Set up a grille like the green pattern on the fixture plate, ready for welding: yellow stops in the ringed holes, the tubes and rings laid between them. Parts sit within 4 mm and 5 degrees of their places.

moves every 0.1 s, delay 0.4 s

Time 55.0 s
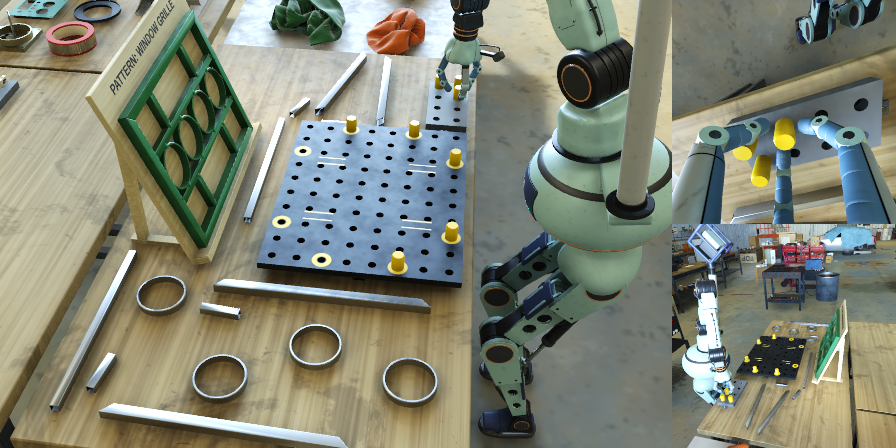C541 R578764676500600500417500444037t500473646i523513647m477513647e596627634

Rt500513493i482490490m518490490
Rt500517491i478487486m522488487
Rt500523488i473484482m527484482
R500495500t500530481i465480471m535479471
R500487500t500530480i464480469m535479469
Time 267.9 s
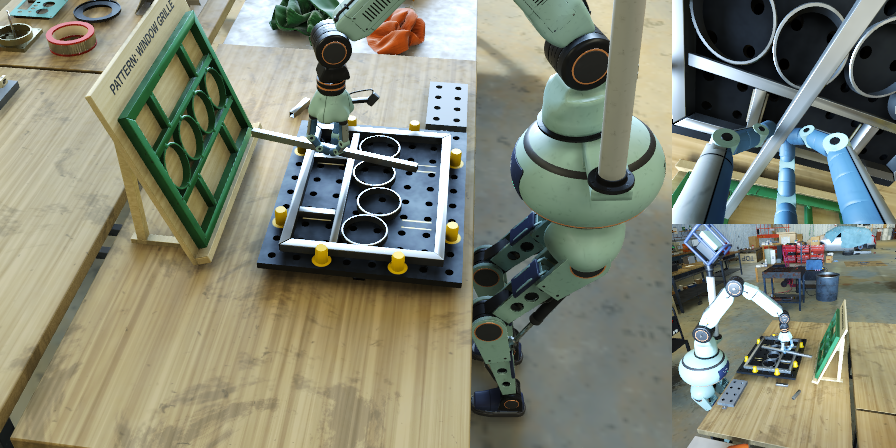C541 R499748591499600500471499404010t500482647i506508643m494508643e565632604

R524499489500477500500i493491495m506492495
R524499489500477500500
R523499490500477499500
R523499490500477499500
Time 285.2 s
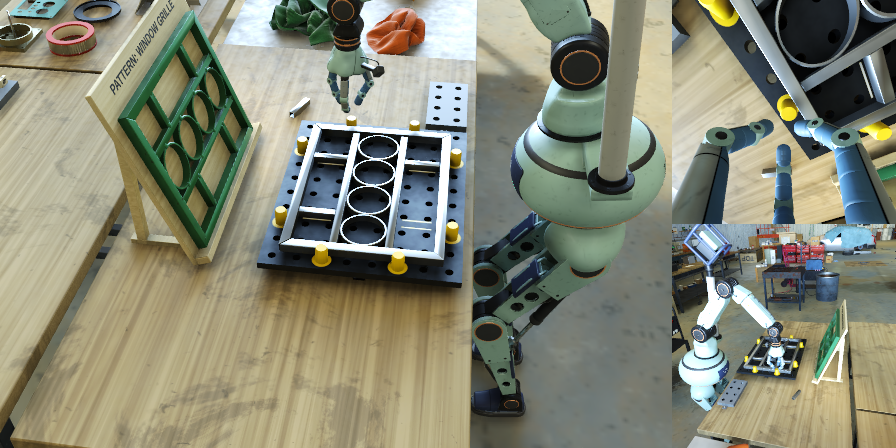C541 R503748642501600501402502478028t500478647i519511646m481511647e567632625

R467504535501525502500
R472510530501521501500
R479519522500516501500
R488529513500509501500
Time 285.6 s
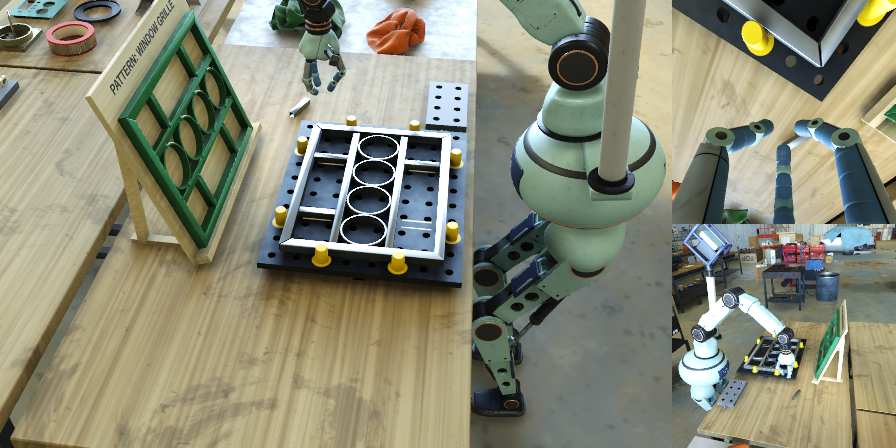C541 R487748659501600500403501522028t500478647i519511646m481511647e557645634

R495530505500504501500
R498524501
R500515500
hold
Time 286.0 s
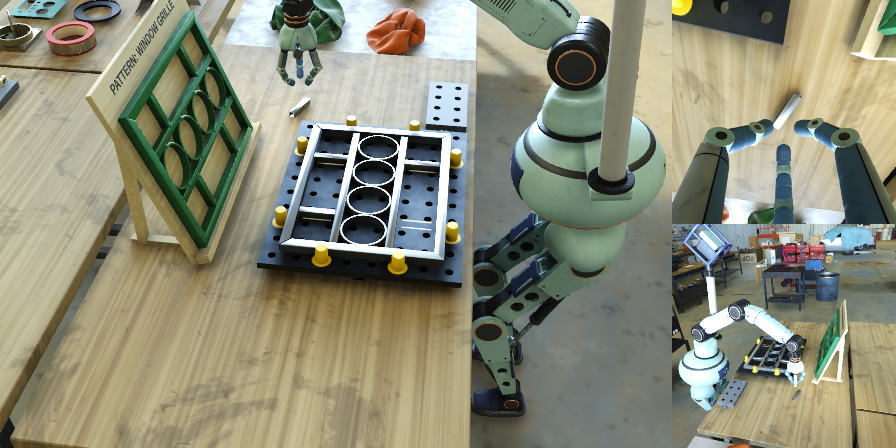C541 R476754671500600500413500549028t500478647i519511646m481511647e550660640

hold
hold
hold
Rt500494500i506503500m495503500
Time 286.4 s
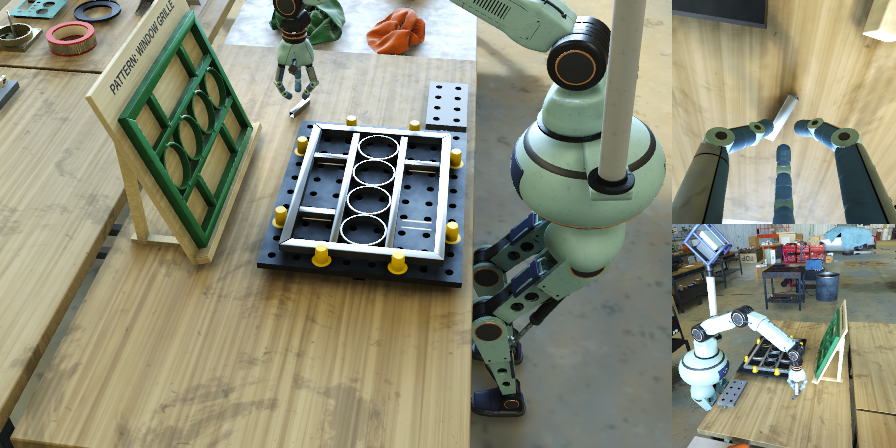C541 R475763671500600500414500551028t500478647i519511646m481511647e548663641

Rt500493500m494504500
Ri506503500
hold
R499501500
R499505499501499500500
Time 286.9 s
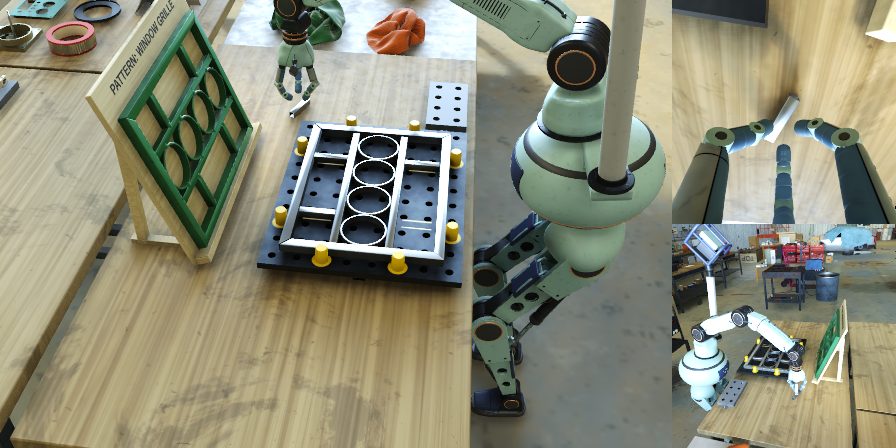C541 R475763671499600500414500551030t500477647i519512646m480511647e548663641

R498510499
R499514499500499500500
R499516499
R500515500
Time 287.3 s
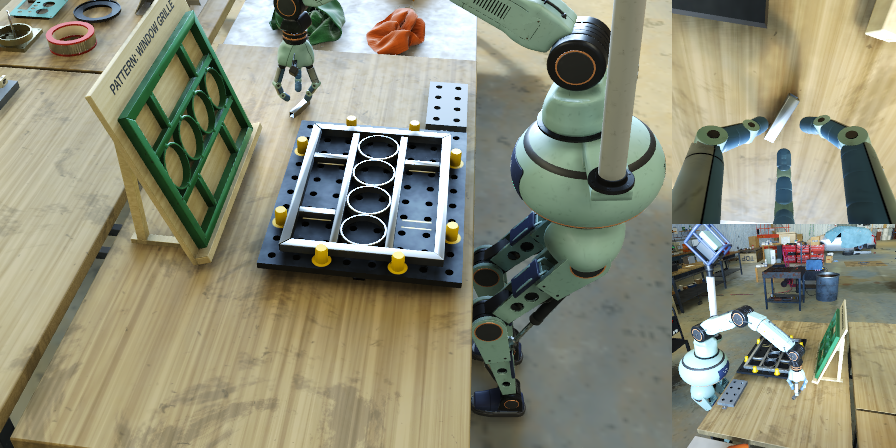C541 R475763671499600500414500551042t500471647i525515646m475514647e548663641

R500511500
R500506500
hold
hold
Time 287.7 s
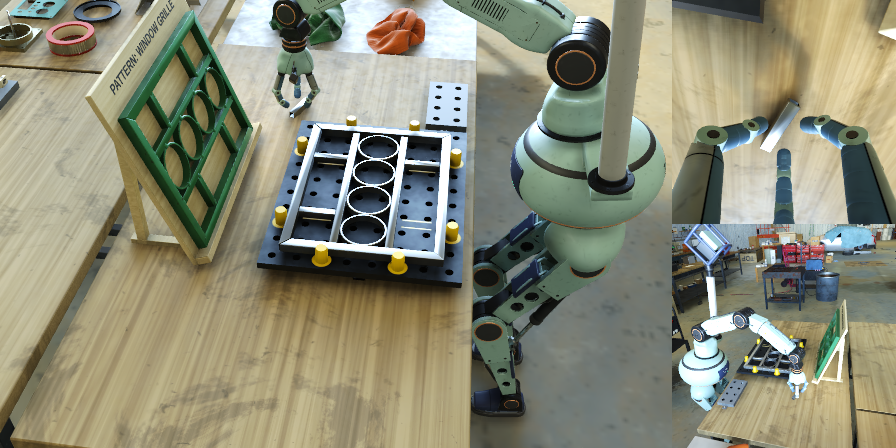C541 R475769671499600500413499549042t500471647i525515646m475515647e547667641

hold
Rt500512500i490494500m511494500
hold
Rt500512500i490494500m511494500
